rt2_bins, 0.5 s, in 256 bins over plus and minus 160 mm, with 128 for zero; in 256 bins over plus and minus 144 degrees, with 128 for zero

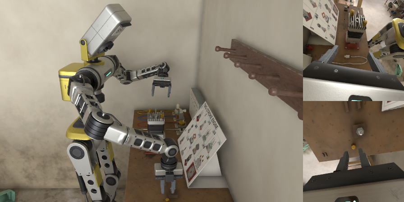R 464 -368 76, 0 0 -100, 97 23 0, 31. L 353 281 250, -1 -77 -64, -100 0 0, 90. Base. Camera 522 -1214 830, -14 91 -38, 99 15 1

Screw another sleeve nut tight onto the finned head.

0 129 128 107 128 128 129 183 128 128 128 128 128 128 46 128 128 128
